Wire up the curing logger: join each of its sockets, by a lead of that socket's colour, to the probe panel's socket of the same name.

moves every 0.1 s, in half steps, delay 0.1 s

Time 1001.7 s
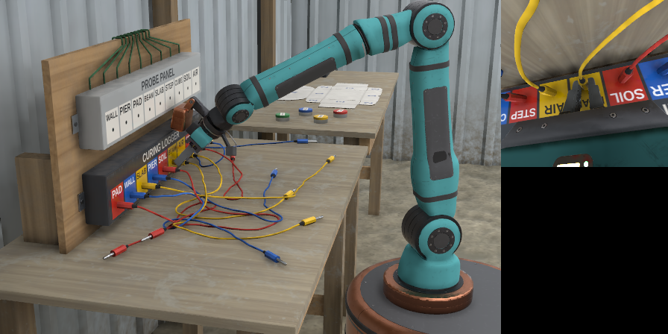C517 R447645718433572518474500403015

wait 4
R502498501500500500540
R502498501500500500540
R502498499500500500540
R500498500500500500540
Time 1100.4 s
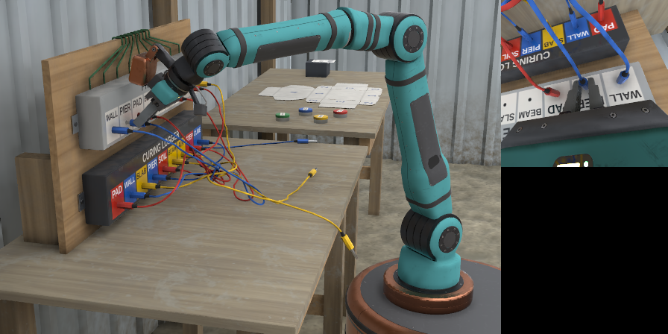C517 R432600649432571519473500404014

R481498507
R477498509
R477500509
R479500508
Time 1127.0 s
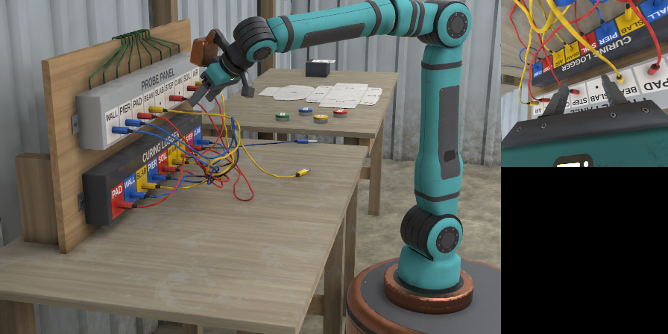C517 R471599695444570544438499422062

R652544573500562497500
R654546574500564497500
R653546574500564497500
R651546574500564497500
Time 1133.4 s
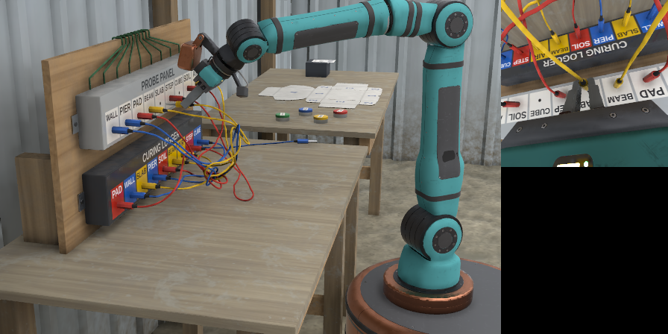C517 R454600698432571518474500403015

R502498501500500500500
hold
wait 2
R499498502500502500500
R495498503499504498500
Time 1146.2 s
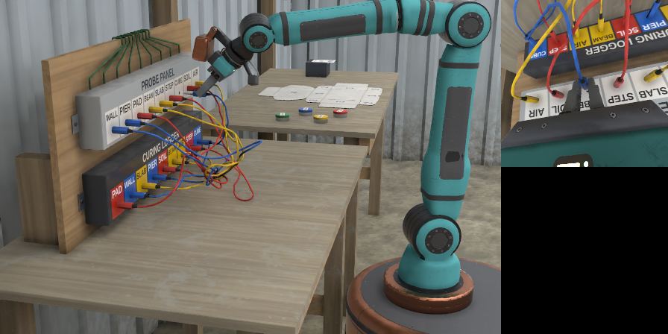C517 R461600732433572517475500403015

hold
hold
hold
R502498501
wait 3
R499498502
R494498501500498502500
R492498502500496502500
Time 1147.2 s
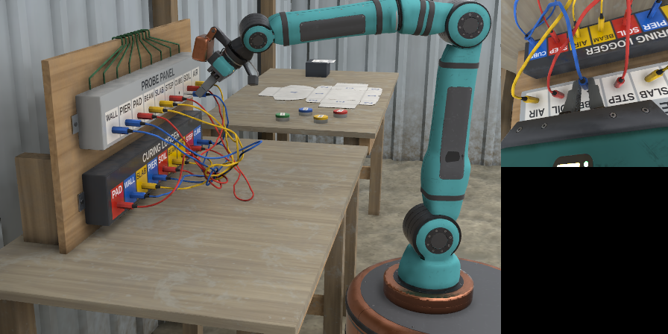C517 R461600732433572517475500403015

R490498502
R491496504
R489498505
R489498505
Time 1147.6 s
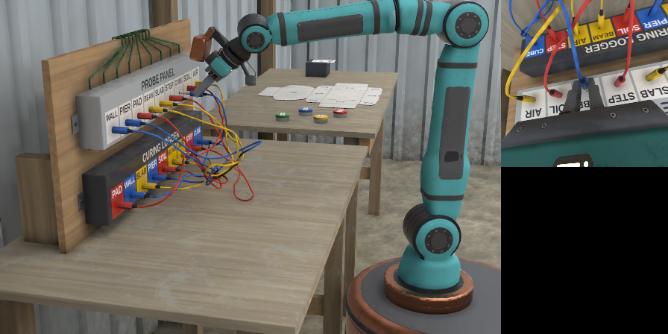C517 R459600733432572516477500403015

R488498503
R488498503
R489498505
R489498505
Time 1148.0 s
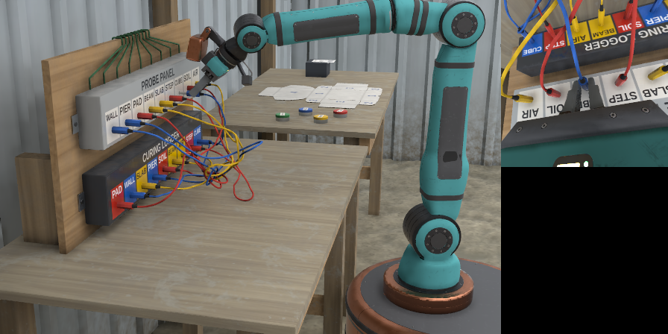C517 R457600733432572517476500403015

R489496505
R488498503
R486498503
R488498503
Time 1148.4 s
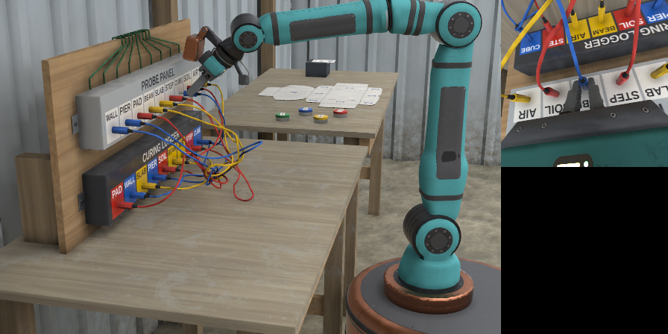C517 R454600734432572516477500403015

R489498505
R485500506
R483500504
R479500505
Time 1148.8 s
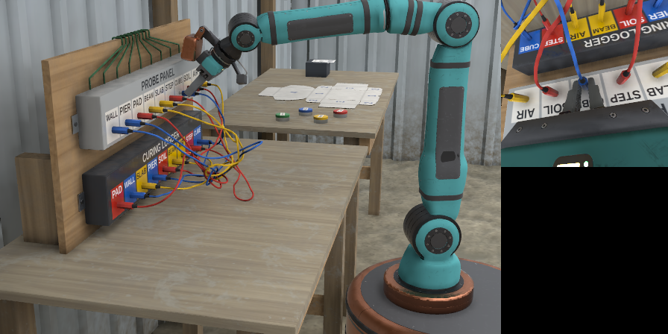C517 R453600734433572516476500403015

R479502505
R481500505
R481500507
R481500507
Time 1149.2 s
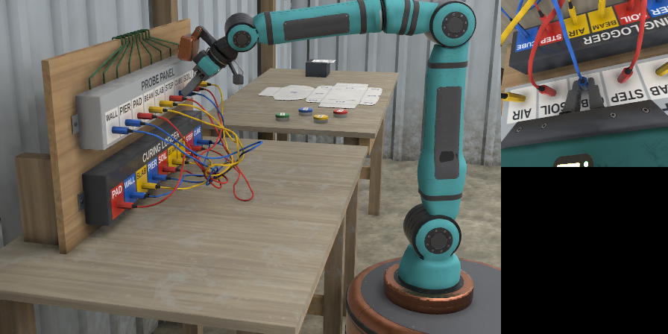C517 R451600735433573516476500403015

R502498501500500500500
R502500500500500502500
hold
hold
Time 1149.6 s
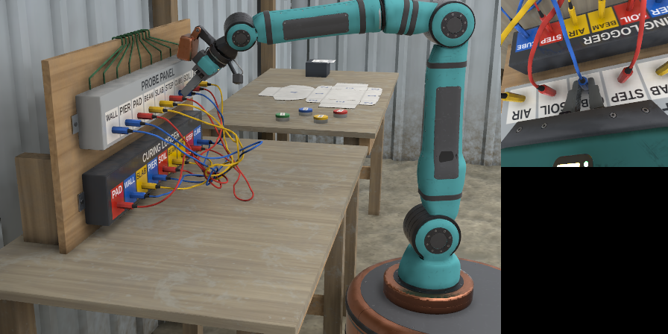C517 R451600735433573516476500403015

R500500502
hold
hold
R502500501500498502500
R504500501
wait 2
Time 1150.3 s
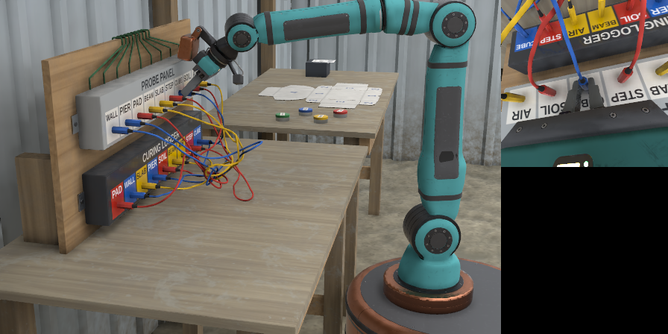C517 R451600735433572516477499403015

R502498501500500500500
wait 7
R502498501500500500540
R502498501500500500540
R502498500500500500540
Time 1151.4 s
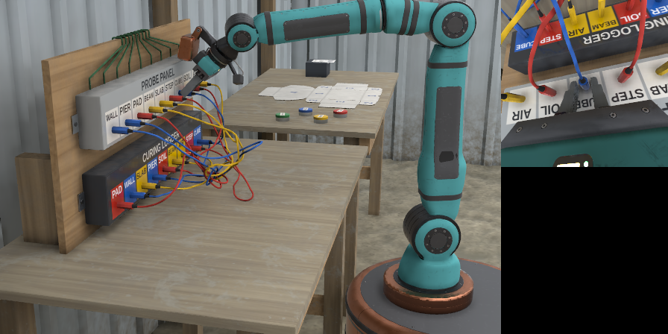C517 R451600735433572516477499403046

R502496500500500500540
R502496500500500500540
R502496500500500500520
hold
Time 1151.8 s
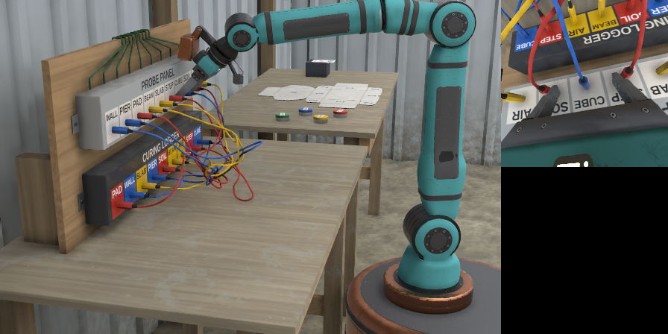C517 R451600735433572516477499403100

R511486495502500501500
R526470490
R549448474501500506500
R570432457502500508500
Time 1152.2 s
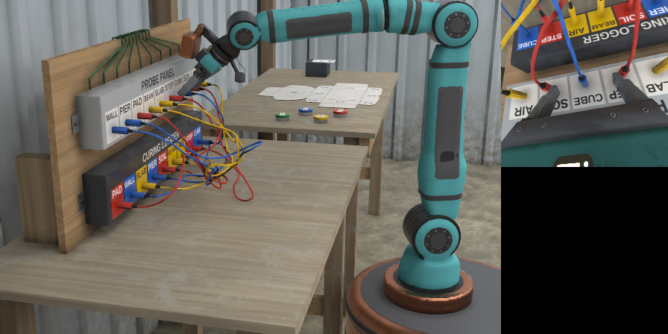C517 R454596733432571516477500403100

R585432434502502510500
R594442414503502512500
R597454400503502514500
R600462395503500514500
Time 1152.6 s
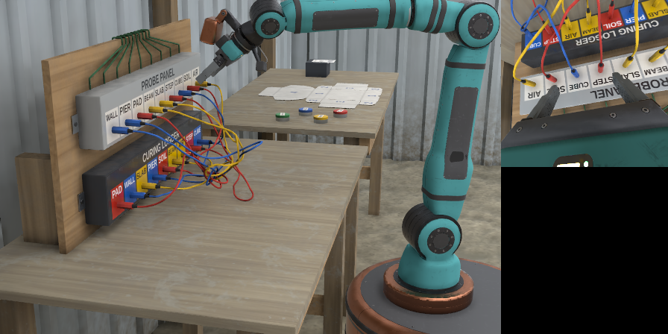C517 R470586719427566519475500403100

R594464400503500514500
R586468410503502512500
R567474429502502510500
R549482448500500508500
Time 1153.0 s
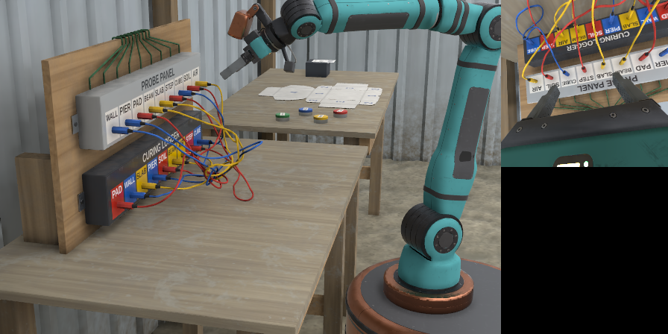C517 R486580703422559521474501403100

R529490470500500506500
R517494485
hold
hold
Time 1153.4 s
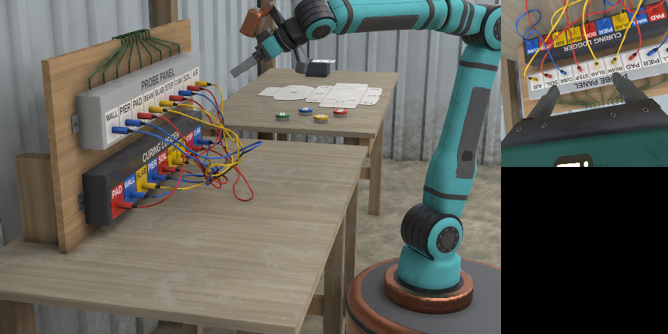C517 R489579699421557521474500403100

hold
hold
hold
hold
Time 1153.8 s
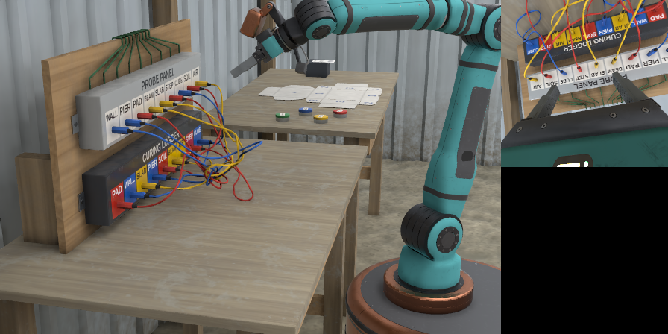C517 R489579699421557521474500403100

hold
hold
hold
hold
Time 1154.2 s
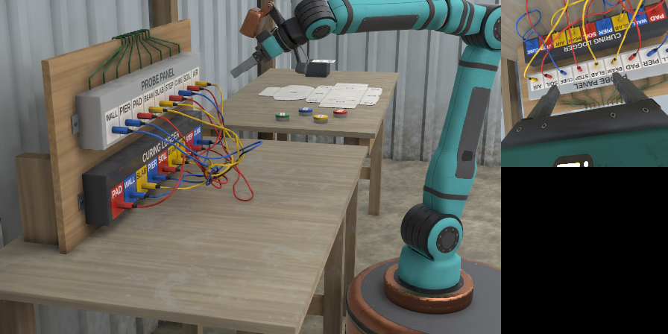C517 R489579699421557521474500403100

done
